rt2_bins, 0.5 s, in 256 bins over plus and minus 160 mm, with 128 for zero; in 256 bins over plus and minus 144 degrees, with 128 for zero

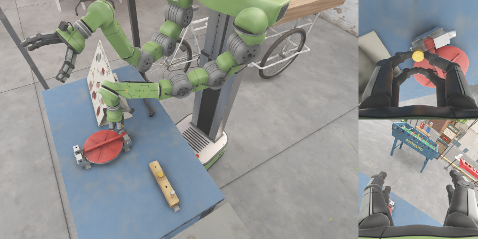R 754 -156 1318, 93 -3 -36, 15 -88 46, 126, tips 18 -74 147, 18 74 147, -18 74 147, -18 -74 147. L 614 -81 897, 4 -4 -100, 66 75 0, 18, tips 19 16 145, 18 -18 146, -18 -5 141, -18 5 141. Base. Camera 858 557 1768, -45 -41 -79, -71 70 4

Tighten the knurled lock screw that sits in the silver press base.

0 128 128 128 128 128 128 0 128 128 128 128 128 128 128 128 128 128 128 128 119 123 128 128 128 91 249 128 128 128 128 128 128 128 127 129 128 128 128 128 128 128
